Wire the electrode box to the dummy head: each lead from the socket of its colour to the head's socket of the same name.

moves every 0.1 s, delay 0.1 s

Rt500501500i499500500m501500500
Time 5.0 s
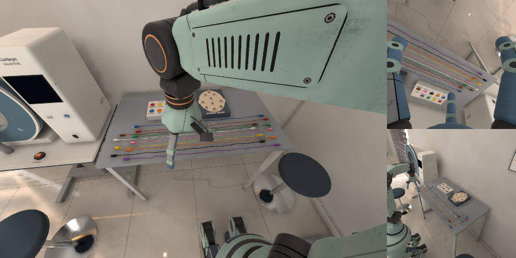C550 R494581307500600499401500487142t500418647i571541647m429541647e556506248 E492550

R505500501t500512500i490494500m510494500
R513500502
R522500502t500510499i491495499m509495499
R529500503t500507499i491495499m509495499
R530499504t500506500i490495500m510495500
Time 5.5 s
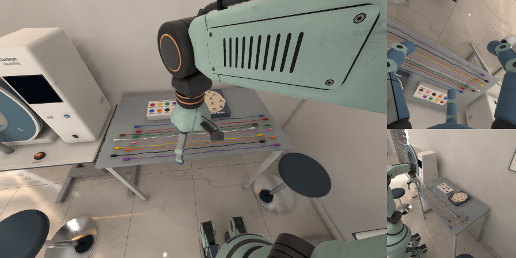C550 R501582308500600499401500487121t500431647i559534647m441534647e558506245 E492550

R528500503t500505500i490494500m510494500
R523500503t500506500i489494500m511494500
R518500502t500507500i490494500m510494500
R510500501t500508500i490494500m510494500
Rt500508500i490494500m510494500
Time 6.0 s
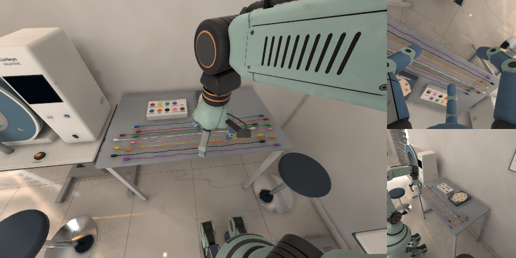C550 R513581309500600499401500487091t500441646i544526647m456526647e560506238 E492550

R501500500t500509500i490494500m510494500
Rt500509500i490494500m510494500
R500500500t500511500i490494500m510494500
Rt500512500i490494500m510494500
Rt500512500i489494500m511494500
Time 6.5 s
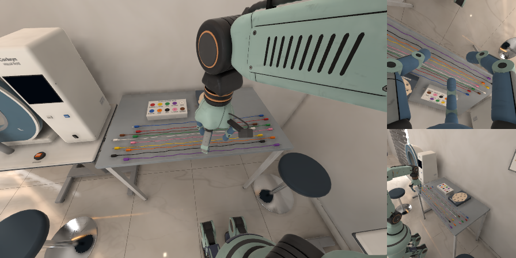C550 R514582309500600499401500487058t500456647i529517647m471517647e560506238 E492550

Rt500512500i489494500m511494500
Rt500512500i495497500m505497500
Rt500512500i496497500m504497500
Rt500504500i498499499m502499499
Rt500508497i486492494m514492494
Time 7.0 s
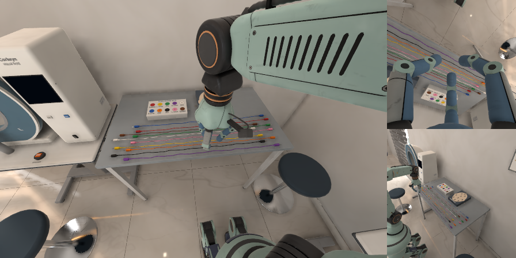C550 R514582309500600499401500487031t500473647i519511647m481511647e560506238 E492550

Rt500505500i499500500m501499500
Rt500509497i491495496m509495496 B501502500
Rt500500502i506503503m494503503 B502505500
Rt500499501m495503502 B503509500
B505513500
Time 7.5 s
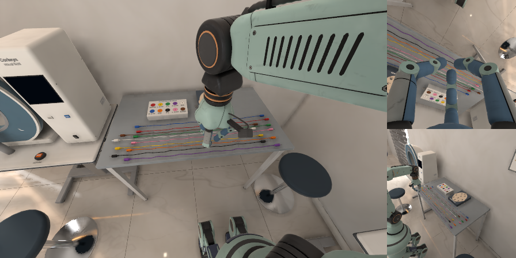C550 R513582309500600499401500487013t500482645i511507644m489506644e560506238 E492550

B507517499
B508520499
B509524499
B510527500
B511530500
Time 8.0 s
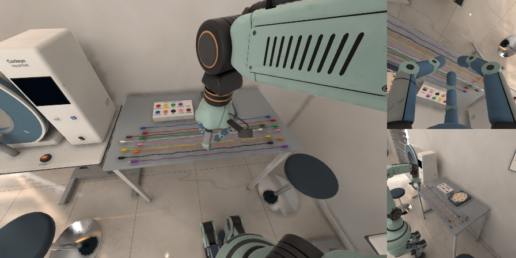C550 R513582309500600499401500487024t500480646i517510647m483510647e560506238 E492550

B512532499
B513534499
B514535499
B514536499
B514538499
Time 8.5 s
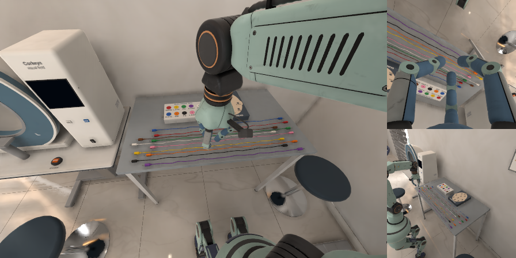C550 R514581309500600499401500487024t500480646i517510647m483510647e562506237 E492550

B514539499
B515539499
B515538499
B514537499
B514536499
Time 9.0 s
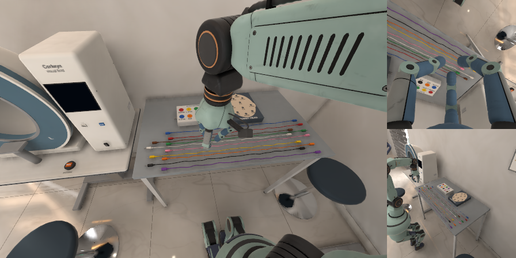C550 R514581309500600499401500487024t500480646i517510647m483510647e560506238 E492550

B513535500
B512533500
B512530499
B511528499
B510526499
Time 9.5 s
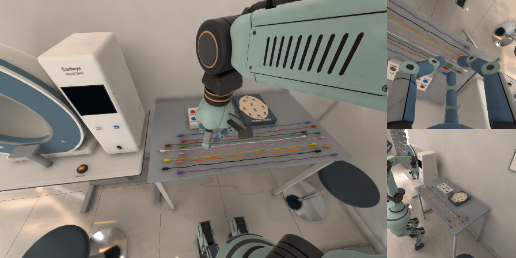C550 R514581309500600499401500487024t500480646i517510647m483510647e561506238 E492550

B508522500
B507518500
B506515500
B504512499
B503508499
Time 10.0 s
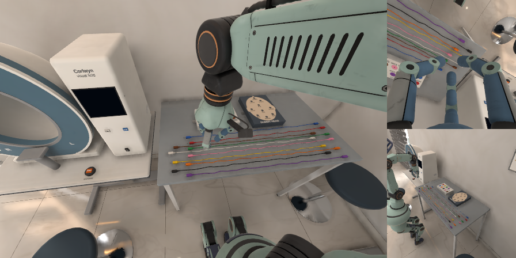C550 R514582309500600499401500487024t500480646i517510647m483510647e561506238 E492550

hold
hold
hold
hold
hold
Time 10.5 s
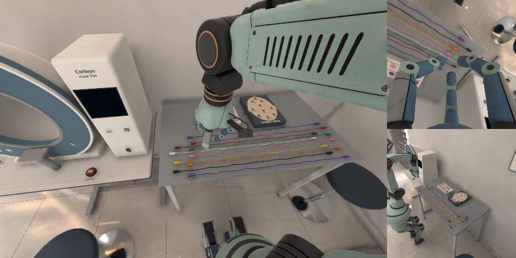C550 R513582309500600499401500487024t500480646i517510647m483510647e560506238 E492550

hold
hold
E496501
E479503
E456506
E442508
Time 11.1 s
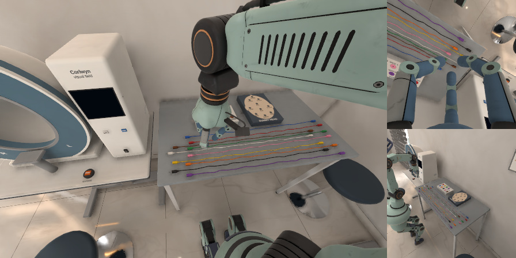C550 R512581310500600499401500484024t500480646i517510647m483510647e560505239 E491550

E449508
hold
hold
hold
hold
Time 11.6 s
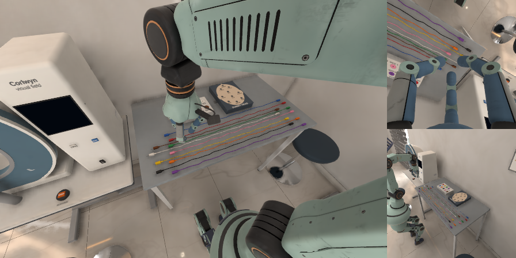C552 R494581310500600499407500463024t500480646i517510647m483510647e557505253 E478552

hold
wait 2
R497498504
R494497508
R490503513499502500500
R488511515498504501500
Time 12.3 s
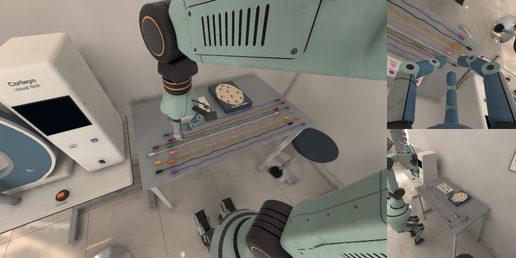C552 R492580313500600499407500463024t500480646i517510647m483510647e555505254 E478552

R490512513497509502500
R493510509495514502500
R495509508494517502500
R495509508494518502500
R495509508494518502500
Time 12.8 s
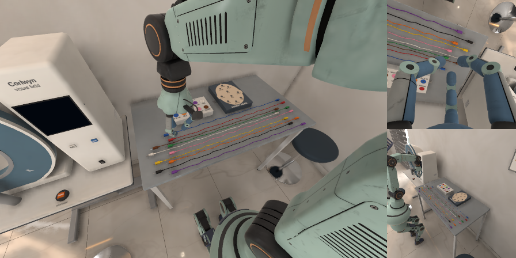C552 R487586318497599490401495485024t500480646i517510647m483510647e548505261 E478552

R494509508494518502500
R494509507494517502500
R495510507493517501500
R496510507493518501500
R496509507493518501500
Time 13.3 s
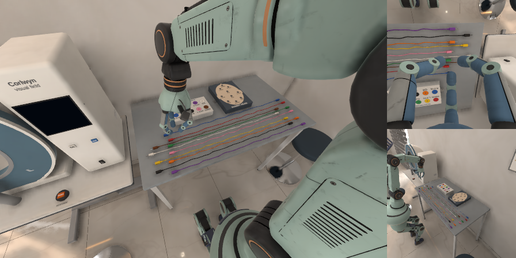C552 R484591322490598480402493519024t500480646i517510647m483510647e542507267 E478552

R496509506493517500500
R495509507493517500500
R495510507494517500500
R496510507493518500500
R496510506493518500500
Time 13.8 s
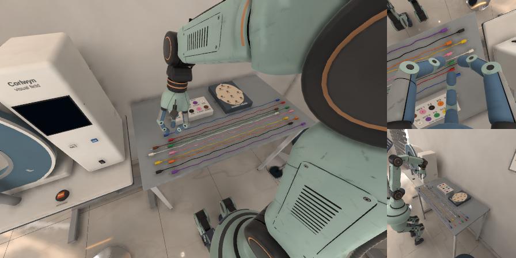C552 R481596326482595473414498551024t500480646i517510647m483510647e539509273 E478552

R495509506493517500500
R495509506493517499500
R496509506493517499500
R496510506492518499500
R496510506492518499500
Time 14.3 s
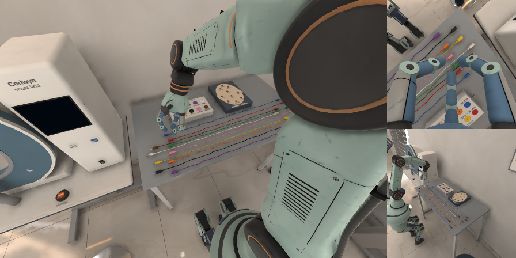C552 R479600328475591468432507573024t500480646i517510647m483510647e536511279 E478552

R496509506493517499500
R496509506493517499500
R496509506492517499500
R496510505492517499500
R496510505492517499500
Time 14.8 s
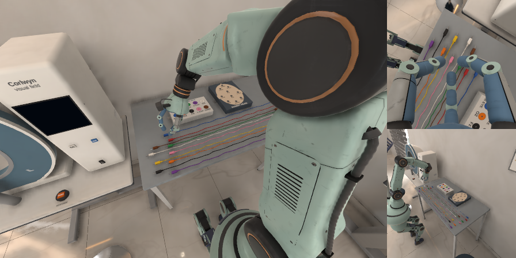C552 R476606332465586464463522590024t500480646i517510647m483510647e534513285 E478552

R496510505492517498500
R496510505491517498500
R496509505491517499500
R496509505492516498500
R496509505492516498500
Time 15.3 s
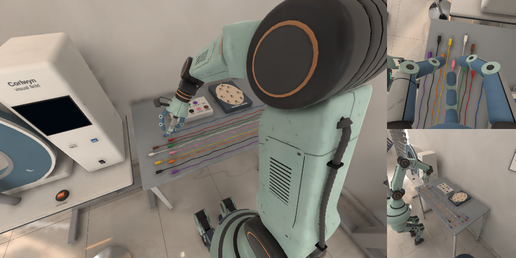C552 R474611334457582463491537592024t500480646i517510647m483510647e533516289 E478552

R496509505491517498500
R497510505491517498500
R497510505491516498500
R496509505491516498500
R496509505491517498500
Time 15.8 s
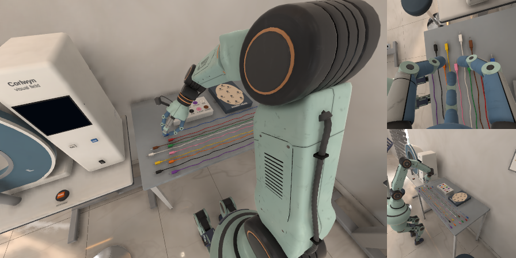C552 R471616337449578464523553582024t500480646i517510647m483510647e532518293 E478552

R496510504491516498500
R496510504491516498500
R496510504491517498500
R497509504491516498500
R497509504491516498500
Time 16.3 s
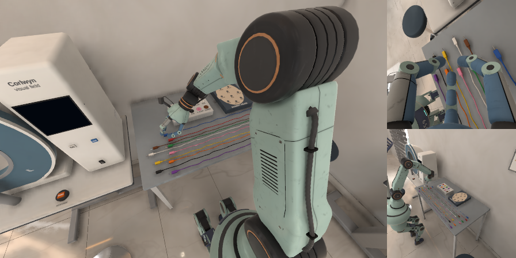C552 R469621339442575467546563563024t500480646i517510647m483510647e532520297 E478552

R497509503491516499500
R497509503491515499500
R497508503492513499500
R497508503492512499500
R496511503495508499500
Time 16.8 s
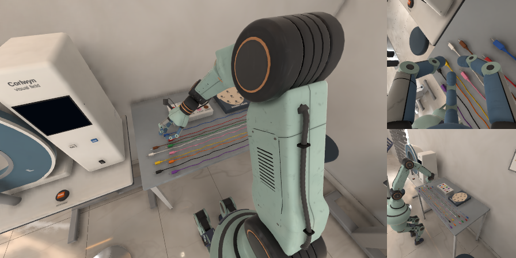C552 R467626342435571472563570534024t500480646i517510647m483510647e531522299 E478552

R495514504497505499500
R495515503
R496513502
R498507500
hold
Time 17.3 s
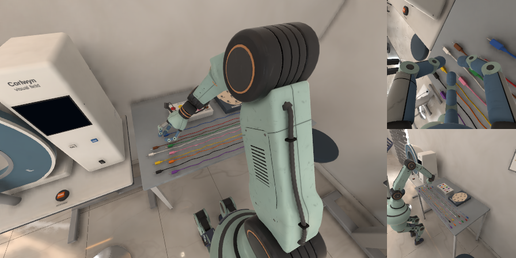C552 R464633343434571474566571526024t500480646i517510647m483510647e529526304 E478552

R500500500
hold
hold
R497504499
R494508498
R491511498
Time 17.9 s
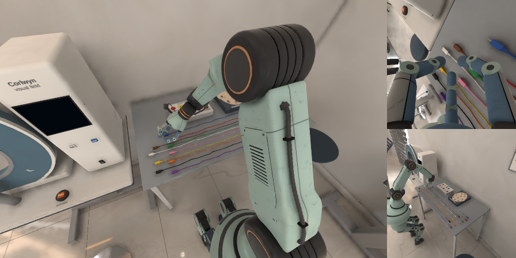C552 R463634343434571474566571526024t500480646i517510647m483510647e529526304 E478552

R489514497
R486517496
R484519495
R484519495
R484517495
